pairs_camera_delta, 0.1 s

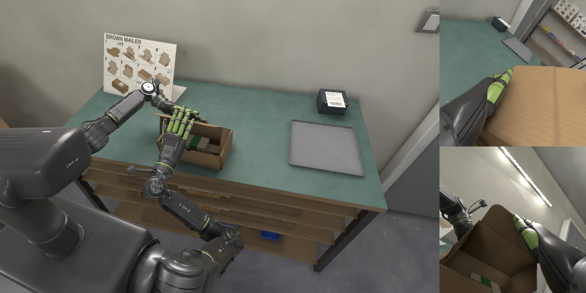R -138 -43 861, 32 -37 87, 13 -90 -43, 30, tips 56 104 74, 25 145 95, 5 154 102, -18 145 98, -40 123 84. L -141 -70 965, 30 91 -29, -89 15 -44, 28, tips 56 -104 74, 26 -140 101, 4 -153 102, -17 -143 100, -40 -123 85. Base. Camera 1564, -2 -68 -73

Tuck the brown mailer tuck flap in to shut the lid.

R: position x=+1 y=+4 z=+9 rotation rx=+0.8 ry=+0.4 rz=-0.4 grip=-3 thumb thumb_x=-1 thumb_y=+0 thumb_z=+0 index index_x=+2 index_y=-3 index_z=+2 middle middle_x=-1 middle_y=-1 middle_z=+0 ring ring_x=+0 ring_y=+0 ring_z=+0 little little_x=+0 little_y=-2 little_z=+2 | L: position x=+1 y=+1 z=+0 rotation rx=-0.2 ry=+0.0 rz=+0.1 grip=-1 thumb thumb_x=+0 thumb_y=-1 thumb_z=+0 index index_x=+0 index_y=-3 index_z=-4 middle middle_x=+0 middle_y=+1 middle_z=+1 ring ring_x=+0 ring_y=-2 ring_z=-3 little little_x=+0 little_y=+1 little_z=+0 | base forward=+0 left=+0 turn_left=+0.0
